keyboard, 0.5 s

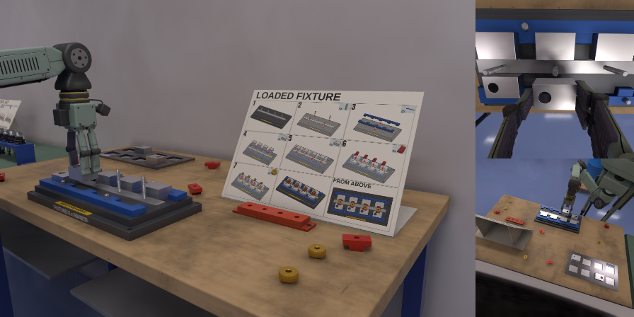R -375 203 867, 0 100 0, 79 0 -61, 60. Base. Camera 1164, 0 22 98, 100 2 0

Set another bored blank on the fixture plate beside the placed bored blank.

> d1 f9 e1 x10
